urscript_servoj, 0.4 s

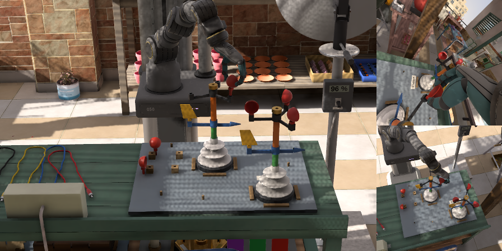R joints -29 47 -30 30 42 81 -35, 571 251 1186, -8 -5 -100, 62 78 -9, 31, tips 12 16 104, 18 60 105, 3 60 105. Torso joints 586. Base. Camera 2282 200 1891, -89 -4 -45, -3 100 -3
servoj([-0.5052, 0.8157, -0.5218, 0.5222, 0.7394, 1.4192, -0.6144])
rq_move(157)
set_thumb([0.012, 0.016, 0.104])
set_index([0.018, 0.060, 0.105])
set_middle([0.003, 0.060, 0.105])
set_torso([0.586])
set_base([0.000, 0.000, 0.0000])

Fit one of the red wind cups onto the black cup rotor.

servoj([-0.5190, 0.7972, -0.5225, 0.5699, 0.7353, 1.3966, -0.6283])
rq_move(203)
set_thumb([0.013, 0.022, 0.104])
set_index([0.017, 0.057, 0.105])
set_middle([0.004, 0.058, 0.105])
set_base([0.000, 0.000, -0.0001])
